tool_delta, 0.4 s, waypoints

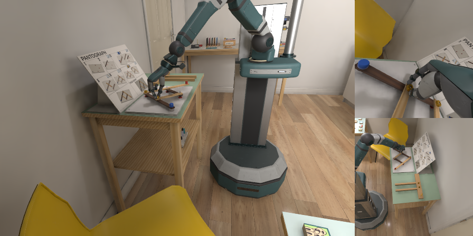R -121 320 886, -6 100 -2, -92 -6 -38, 0, tips 6 36 124, 25 56 126, 6 44 71. Base. Camera 1174, -3 46 89, 100 7 0

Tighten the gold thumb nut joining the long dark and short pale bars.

R500499499t511506497i494494497m500500500 B500500500
